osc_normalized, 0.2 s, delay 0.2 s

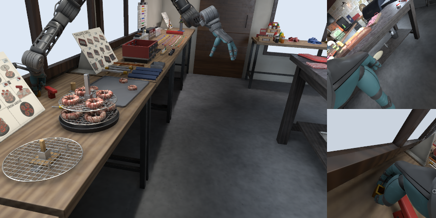R -225 -517 889, -9 -7 -99, -69 73 1, 24, tips 15 26 124, 24 65 126, 6 66 125, -10 40 66. L 562 45 1103, 0 0 -100, -100 0 0, 96, tips 15 12 123, 21 -106 124, 4 -106 125, -13 -107 122. Base. Camera 951 -1216 1368, -45 79 -42, 85 52 5

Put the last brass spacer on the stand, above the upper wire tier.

[-0.003, 0.019, 0.081, 0.000, 0.000, 0.000, 0.86, 0.004, 0.011, -0.005, -0.004, -0.013, -0.005, -0.002, -0.010, -0.005, 0.000, 0.000, -0.011, 0.000, 0.000, 0.000, 0.000, 0.000, 0.000, -1.00, 0.000, 0.000, 0.000, 0.000, 0.000, 0.000, 0.000, 0.000, 0.000, 0.000, 0.000, 0.000, 0.000, 0.000, 0.000]
